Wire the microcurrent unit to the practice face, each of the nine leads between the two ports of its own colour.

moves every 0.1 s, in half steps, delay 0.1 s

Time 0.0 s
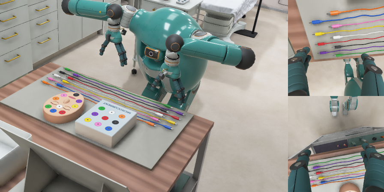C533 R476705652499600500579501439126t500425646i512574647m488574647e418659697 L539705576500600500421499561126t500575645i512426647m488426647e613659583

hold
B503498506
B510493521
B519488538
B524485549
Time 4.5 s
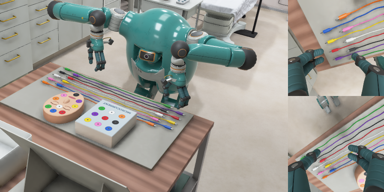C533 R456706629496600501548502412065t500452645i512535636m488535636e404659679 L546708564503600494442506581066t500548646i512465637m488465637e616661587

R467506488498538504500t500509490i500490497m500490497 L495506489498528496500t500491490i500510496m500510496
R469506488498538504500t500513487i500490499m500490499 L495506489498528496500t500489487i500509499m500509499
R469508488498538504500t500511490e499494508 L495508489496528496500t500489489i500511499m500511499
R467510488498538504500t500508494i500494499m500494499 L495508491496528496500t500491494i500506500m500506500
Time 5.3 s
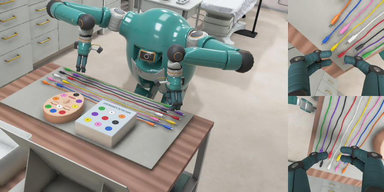C533 R442710624491600501491500400026t500474630i512517631m488517631e403659683 L544712560505599489480512597026t500526630i512483631m488483631e613663585

R469510488498538504500t500506500 L497506490500528496500t500494500
R469512488496538504500t500505500 L495508489502528496500t500494500
R469514488496538502500t500501499i500498499m500498499 L495510491503528494500t500498499i500502499m500502499
R469512490496538502500t500502500i500500499m500500499e497500508 L495510491503528494500t500498500i500501500m500501500
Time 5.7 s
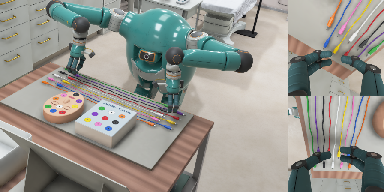C533 R434712622489599502459497409018t500481629i512516631m488516631e402661684 L543714558506599488505511599018t500519630i512483631m488483631e611664584

R469512490496538504500t500501500i500501500m500501500e499494506 L497510492502528496500t500499500
R471514489496538504500i500501500m500501500e498502504 L497508492502526496500i500499500m500499500
R471516489496532502500e496510504 L497510492502524496500
R471514491496522502500e497506506 L495510491502520496500
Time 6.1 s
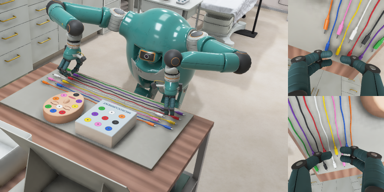C533 R427716619488599502436493424017t500482630i512517630m488517630e401662685 L543716556507599489525509596017t500518630i512484631m488484631e610664583

R483506494498512502500 L496506496502512498500
R494502497
hold
hold
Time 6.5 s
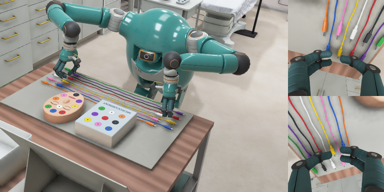C533 R425716619487599502432492427017t500482630i512517630m488517630e401662685 L542717555507599489530508595017t500518630i512483631m488483631e609665583

R503516510 L501516506
R504530517 L502534514
R504536517 L502540514
R504536515 L503540510
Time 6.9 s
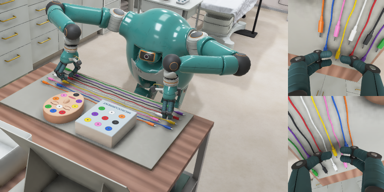C533 R425721621487599502432492427017t500482630i512517630m488517630e400663687 L543721557508599490530508595017t500518630i512483631m488483631e610666583

R503536508 L501538506
R500532502 L500534502
R500524500 L500524500
R500516500 L500516500
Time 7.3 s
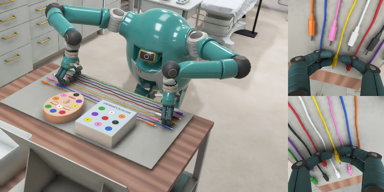C533 R426728622487599502432492427017t500482630i512517630m488517630e400666688 L543729558507599489530508595017t500518630i512483631m488483631e611669583

R500508500
hold
Rt500503501i500496500m500496500 Lt500497500i500504500m500504500
Rt500504501 Lt500496500i500505500m500505500
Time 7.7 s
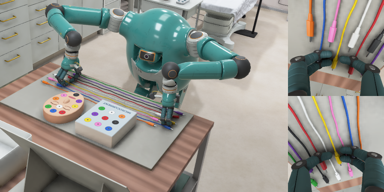C533 R426729622487599501432492427017t500483629i512517630m488517630e399667688 L543729559507599489530508595016t500516629i512483630m488483630e611670582

Ri500495500m500495500 Lt500496501
Rt500499500i500500499m500495500 Lt500497501i500504500m500500501
Ri500501500m500495500 Li500504501
Rt500499500i500499500m500501500 Lt500497500i500504500m500499500
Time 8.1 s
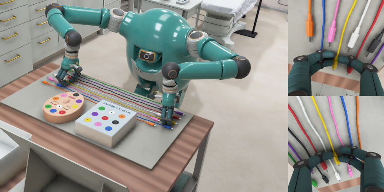C533 R426729622487599501432492427011t500485629i512516630m488511630e399667688 L543729559507599489530508595007t500512629i512489630m488486631e611670583

Rt500503499i500497499m500499499 Li500505501
Rt500504499i500496499m500499499 Lt500499500i500505500
Rm500497499 L502506500t500502501
Rt500503499 Li500505501
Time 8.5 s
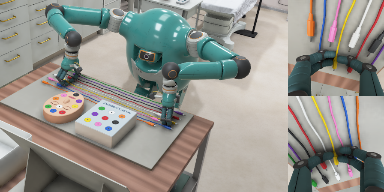C533 R426729622487599501432492427009t500487628i512515630m488510630e399667688 L543730558507599489530508595005t500511629i512492630m488486631e611670583

Rt500503499i500495499m500497499
Rt500504498 Li500505501
Ri500494498m500496498 Li500505500
Rt500505497 Li500505500
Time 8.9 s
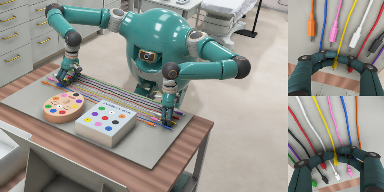C533 R426729622487599501432492427008t500487629i512514630m488510630e399667688 L543729558507599489530508595005t500512629i512494631m488486631e611670583

Rt500506497i500494498m500495498 Li500505500
Ri500494498 Lt500498499i500502499m500502499
Rt500506497i500494498m500495498 Lt500494497i500505498m500505498
Rt500506497i500493498m500494498 Lt500490494i500507495m500508496
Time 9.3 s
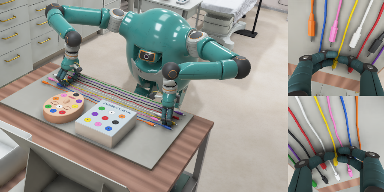C533 R426729622487599501432491427005t500489628i512513629m488510630e399667688 L543729558507599489529508595004t500512629i512495630m488487630e611670583

Rt500507496m500493497 Lt500490494i500508495m500508496
Rt500507496i500494498m500492497 Li500508496m500508496
Rt500508495i500495498m500491496
Rt500508495m500490496
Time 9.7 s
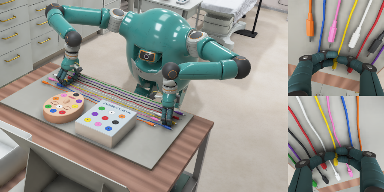C533 R426729622487599501432492427002t500490628i512507628m488510630e399667688 L543730558507599489530508595001t500510628i512496629m488487630e611670583

R500504500t500509495i500496499 Li500508496
hold
hold
hold
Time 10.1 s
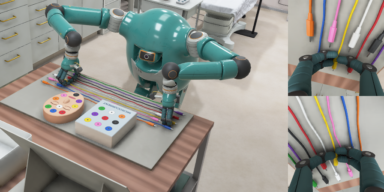C533 R426729622487599501432492427001t500490628i512506628m488510630e399667688 L543730558507599489530508595001t500510628i512496629m488487630e611670583

Rt500510494m500489495
hold
hold
hold
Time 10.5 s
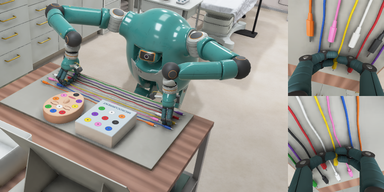C533 R426729622487599501432492427000t500490628i512506629m488510630e399667688 L543730558507599489530508595001t500510628i512496629m488487630e611670583

hold
hold
hold
hold
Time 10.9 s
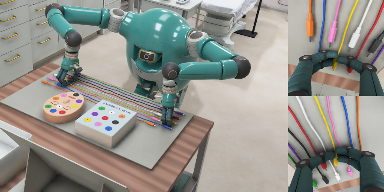C533 R426729622487599501432492427000t500490628i512506629m488510630e399667688 L543730558507599489530508595001t500510628i512496629m488487630e611670583

hold
hold
R500496500498500498500t500511493i500494497m500487494 L500498500500500500500t500489493i500509495m500510495
R502486500496500496500t500513492i500493496m500486494 L500488500502498504500t500488492i500510494m500511494
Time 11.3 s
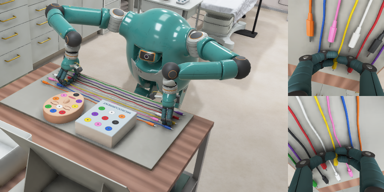C533 R426729622487599501432492427000t500490629i512506629m488510630e399667688 L543730558507599490530508595001t500510628i512497629m488488630e611670583

R502468498491500491500t500512492i500494496 L498468502503496512500t500487492i500511494
R502452496486502484500t500509494i500497498m500489495 L496452502504494521500t500490494i500508496m500508496
R503436494480504480500t500507496i500499499m500491496 L494436499505492529500t500491495m500508497
R503424488477504475500 L488422497506490533500
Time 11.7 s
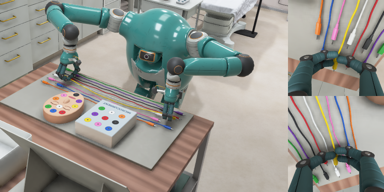C533 R427721621496600493431492429000t500490629i512506629m488509631e398665692 L542722559496600492525509596000t500510629i512497630m488488629e614668584

R504420484475502475500i500498499e497476544 L479410492506490533500
R502424478474502477500 L469408486506492533500
R501426470472504477500 L458410477506492535500
R500430464472504477500 L451418470506490535500e488486497
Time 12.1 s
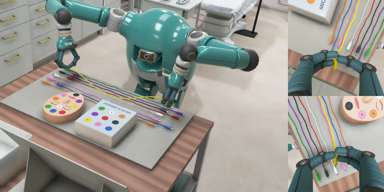C533 R428702616515595471427491432001t500490630i512506629m488509631e397660703 L535700555468595495515510598000t500510629i512497630m488489630e619663588

R499436456472504479500 L442426461504490535500
R498442447472504479500 L434434456504490535500
R497452437472504479500 L429448452504490535500t500489493i500508495m500508496
R496458431472504479500 L423458447502488534500
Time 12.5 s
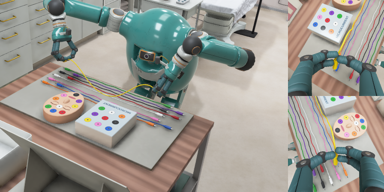C533 R428690606527585454424490436001t500490630i512506629m488509631e397660703 L522686547448585495506509599000t500510629i512497630m488489630e614662586

R500464430472504481500 L419466449502488534500t500488492i500510494m500510495
R502468428470506481500i500497498 L415470454502490534500t500487491i500511493
R508474426470506481500t500509494i500496497m500489495e501518476 L410474460502490534500t500486490m500511494
R514482427470506481500t500510493i500495497m500488494e503516476 L405480467502488534500
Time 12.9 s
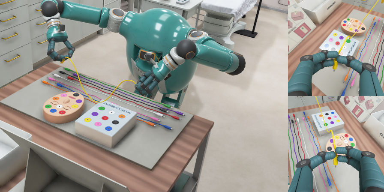C533 R429681588538566435420488442000t500490630i512506629m488509631e398664697 L501678535427567492494506600000t500510629i512497630m488489630e601666580

R524490426470506481500t500512492i500494496m500487493e503524472 L402490477502488534500i500511493
R534498427470508481500t500513490i500493495m500486492 L397498486502488534500
R540510432472510481500t500515490i500492495m500485492 L398508497500488534500
R543524438472508481500 L401524503500486534500e463538492
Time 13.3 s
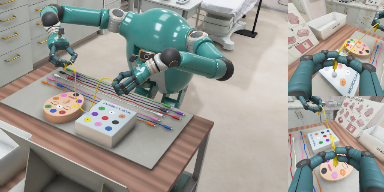C533 R435680573541547422415488448000t500491630i512505629m488509631e398668691 L481676532414550486486502599000t500510629i512498630m488489630e592671577

R540544446472508481500 L407544504502486534500e466546494
R531558455472510479500i500492495m500484491 L419560503502486534500e470556497
R522566468472512479500 L441570501500486534500e484560500
R516562480472510481500t500513490i500493495m500485492 L464564500500486534500
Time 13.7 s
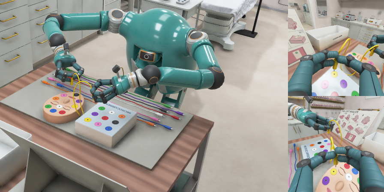C533 R442690562541524412411492456000t500491630i512505629m488510632e399679686 L462686532406527478476496597000t500510629i512498630m488489630e584681576

R511552489478508483500t500510493i500496497m500488494e503500490 L484550500501490528500
R505536494485506488500t500507495i500498498m500490495e503464488 L492534501500494518500t500489493i500509495m500509496
R496514500e503470492 L498518500499496510500t500490494i500508496m500508497
R498506500498502498500i500497498 L500506500500498504500
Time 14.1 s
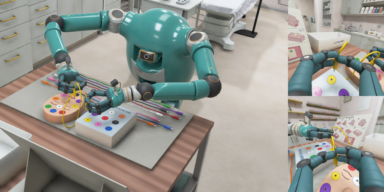C533 R444699560538507408408495462000t500491630i512506630m488509632e400679683 L459696532405510471470491595000t500510629i512497630m488489630e584693577

Lm500508496
hold
R500500500 L500500500
hold
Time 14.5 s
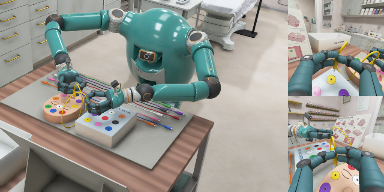C533 R444699560537506407407496463000t500491630i512506630m488509632e400679683 L459696532405510471470491595000t500510630i512497631m488489630e584693577

R500508500500500502500 L502508500
R502522500500500504500 L504520496
R504534500499500506500 L505528494500500502500
R504534498499500506500 L504530496
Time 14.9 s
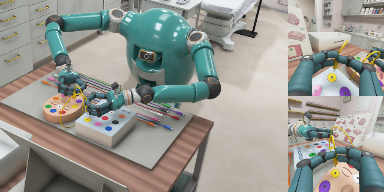C533 R445704560537507407408493462000t500491630i512506630m488509632e400680683 L460699532405509471470491595000t500510630i512497631m488489630e584694577

R502528498500500504500 L504528498
R500522500 L502522498
R500518500 L500518498
R500516500 L500516500
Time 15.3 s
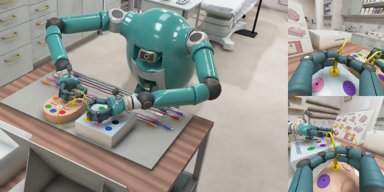C533 R445708560537507407408491462000t500491630i512506630m488509632e401683682 L460704531405509471470491595000t500510630i512497631m488489630e584695577

R498516500t500508494m500489495 L500514500
R498514500t500510493i500495497m500488494 Lt500488492i500510494m500510495
Rt500511492i500494496m500487493 Lt500487491i500511493m500511494
Rt500513492i500493496m500486493 Lt500485490m500512494
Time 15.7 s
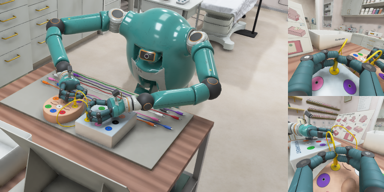C533 R445709560537507407408491462000t500491630i512506630m488509632e401684682 L460705532405508471470491595000t500510630i512498630m488489630e584695577

Rt500514490i500492495m500485492 Li500511493
R498516500t500515489i500491494m500484491 L498514500
R498524500 L498520500i500512492
R498532500 L498530500e498494498
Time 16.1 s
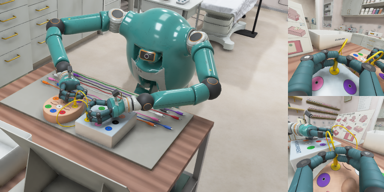C533 R445710560537507407408491462000t500491630i512505630m488509632e401685681 L460706532405508471470491595000t500509630i512498630m488489630e584695577

R498538500 L498534500e496486496
R496546500500500500500 L500544498502500500500e496488498
R494552501498500498500 L500550498502500502500e494490497
R496556500504498498500 L500554498502500496500e494490497
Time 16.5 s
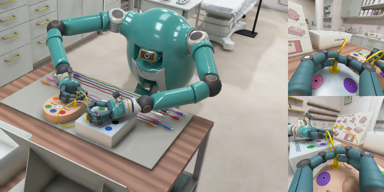C533 R445711560537503407408490463000t500491630i512505630m488510632e401686681 L460706532405505471470491595000t500510630i512498630m488489631e583691577

R498554496516500504500 L496550496506500485500e494490497
R498542496519500506500 L494538495e496496500
R498520498512500503500 L496516498505502492500e504504500
R498508500502500500500t500513490i500493495m500485492 L498504498502502500500t500487491i500509494m500511494e506504501
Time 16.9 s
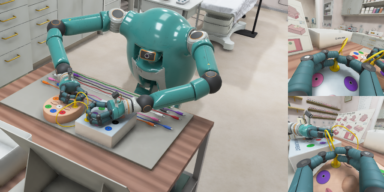C533 R445711560537507407408491462000t500491630i512505630m488510632e401686681 L460707532405509471470491595000t500510630i512498630m488489631e583687576

R498504500t500505495i500500498m500494495 L498500498t500495495i500500497m500505496e504502500
R498502500t500495498i500509500m500503498 L498498498t500505499i500489500m500497499e500498500
Rt500492500i500511501m500507499 Lt500508501i500486501m500495500e500498500
Rt500491500i500511502m500508500 Lt500508501i500486501m500494501
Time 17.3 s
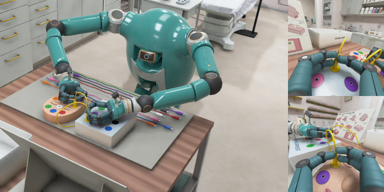C533 R445711559537507407408491462007t500487629i512511630m488512630e401686682 L460707531405509471471491595008t500514629i512490630m488487630e584688576

Rt500492501i500505501 Li500493501m500496501
Rt500497500m500502500 L500500502t500502499
Rt500501500
Lt500499500i500501500
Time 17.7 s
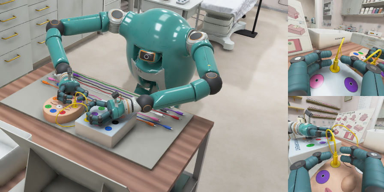C533 R445711560537507407408491462019t500481629i512517631m488517631e401686682 L460707532405509471471491595018t500518629i512483631m488483631e584687576

R498500504502500500500t500501500 L506500503500500498500
R494498513504500500500 L513498506498500496500
R491490523510500503500 L525490507499502490500e522468498
R488480531520500504500 L533482510498504482500
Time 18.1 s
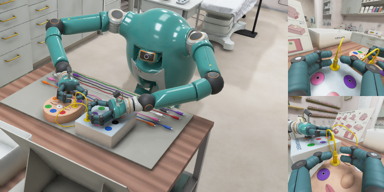C533 R444711562537510408408491462017t500482629i512517631m488517631e400685683 L462706532405511472471492595017t500518630i512484631m488483631e585687576

R488462533525498507500 L533462512499506476500
R491444529531498510500 L531446510498508468500
R491430525533498512500 L533430512498510466500
R491424527535498514500e518396520 L542418517498510464500e523426511
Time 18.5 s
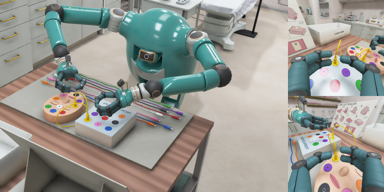C533 R441699569536533413409494459017t500482629i512517631m488517631e400661689 L470695534408532477475500597017t500517630i512484631m488483631e593674577

R492436539537498514500 L557428527498510462500
R494448558535498514500 L576452537496510461500
R496472572537496514500 L590480544496510461500
R497486576536494516500 L595490549498510464500
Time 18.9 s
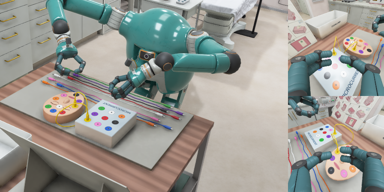C533 R439689579533555423410495457017t500482629i512517631m488517631e402649694 L483685541418554481483508598017t500517630i512484631m488483631e598663579

R499496578536494516500 L595498549498510462500
R497502578534494518500 L593506549498510462500
R497506578534492518500e507478523 L593512549498512462500
R498514574534490518500e508480517 L591520549500512462500e538478524
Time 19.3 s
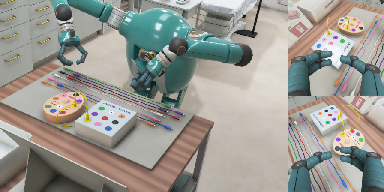C533 R438689599527579445413496451017t500482629i512517631m488517631e403642703 L507685553437576486495513599017t500517630i512484631m488483631e613656586

R500522574534490520500 L589530546500510462500
R498528572532490520500 L586538544498510462500
R496534568530490521500 L582546541498510462500
R497540566530488521500 L580552539498510462500
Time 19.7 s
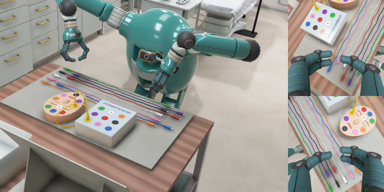C533 R438695615517593467418495444017t500482629i512517631m488517631e404640706 L526693563459591489506515599017t500517630i512484631m488483631e620653591

R497544566530488523500 L578558539498510462500
R497548562530488523500 L574562539500510462500
R497552560527486525500e506490487 L570564536501510460500
R497556558525486525500 L561560529498510462500
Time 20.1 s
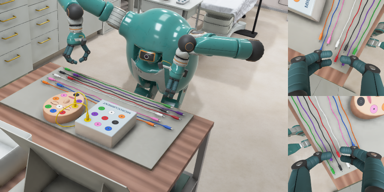C533 R437704628504599486423494436017t500482629i512517631m488517631e404640705 L542705571483598490516512598017t500517630i512484631m488483631e624654594

R498552552521486525500 L549550526498508466500
R497542542518488520500 L536540520499506472500
R497528528513492513500 L523526513500504480500
L509514505
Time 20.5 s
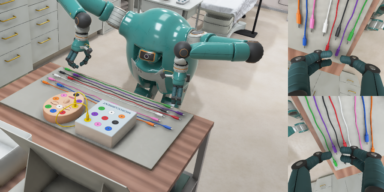C533 R436714639488599501432492428017t500482629i512517631m488517631e405639701 L553715576507599490525509596017t500517630i512484631m488483631e623656592

hold
R502500500500500500500 L500500500500500498500
hold
hold
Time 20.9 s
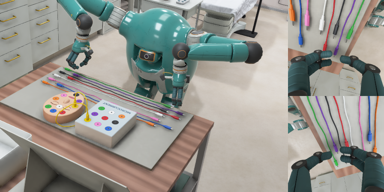C533 R436715640487599501432492427017t500482629i512517631m488517631e405639701 L553716576509599490525508596017t500517630i512484631m488483631e622656592

R500518500 L498518500500502502500
R500538502 L498538500500504502500
R498546504 L500546500500504500500
R498544502 L498542500500504500500
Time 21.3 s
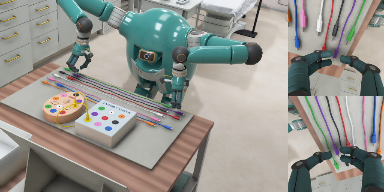C533 R436720640487599501432492427017t500482629i512517631m488517631e405641700 L553721576508599490527508596017t500517630i512484631m488483631e622657591

R500538502e499506490 L498538500500504500500
R500532500 L500532500500504500500
R500524500 L500526500
R500516500 L500516500
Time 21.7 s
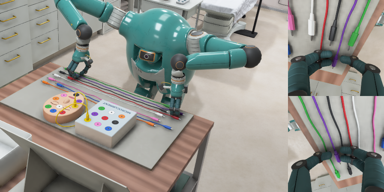C533 R436728640487599501432492427017t500482629i512517631m488517631e404643698 L553729576507599489530508595017t500517630i512484631m488483631e622660590

R500508500 L500510502
Li500499500m500501500
Rt500503501i500496500m500496500 Lt500497501i500504500m500504500
Rt500504501i500495500m500495500 Lt500496501m500505500
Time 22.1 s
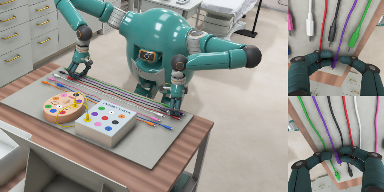C533 R436729640487599501432492427017t500483628i512517630m488517631e404643697 L553729577507599488530509595016t500517629i512484630m488483631e622660590

Rt500501501i500500501m500495500 Lm500505500
Rt500499500i500499500m500499500 L498508496t500497501i500505500m500499500
Rt500502499i500496499m500498499 Li500505500
Rt500506497i500493498m500496498 Lt500497501m500498500
